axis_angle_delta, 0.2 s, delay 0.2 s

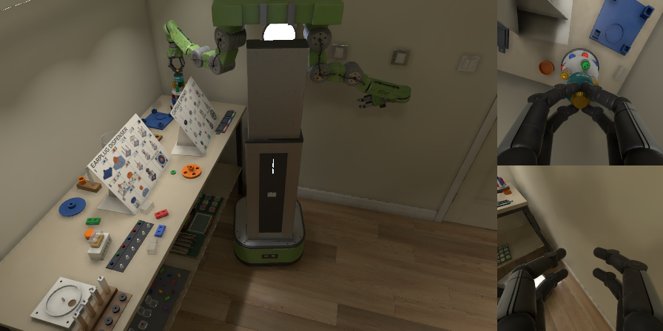R 264 -546 160, 67 51 -54, 60 -80 0, 40, tips 18 -28 147, 18 28 146, -18 28 146, -18 -28 147. L 499 554 259, 0 0 -100, -3 100 0, 1, tips 19 7 146, 18 -9 145, -18 -8 146, -18 10 146. Base. Camera -1484 116 1150, 77 0 -64, 0 -100 -1

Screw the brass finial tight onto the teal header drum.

right position: 0.0 0.0 0.0; rotation: 1.00 0.08 0.01 0.1; gripper: 4.0; thumb: 0.0 0.1 0.0; index: 0.0 0.0 0.0; middle: 0.0 0.0 0.0; ring: 0.0 0.0 -0.1
left position: 0.0 0.0 0.0; rotation: 0.00 0.00 -1.00 51.7; gripper: 0.0; thumb: -0.1 -0.1 -0.1; index: 0.0 0.1 0.0; middle: 0.0 0.0 0.0; ring: 0.0 -0.1 0.0
base: 0.0 0.0 0.0
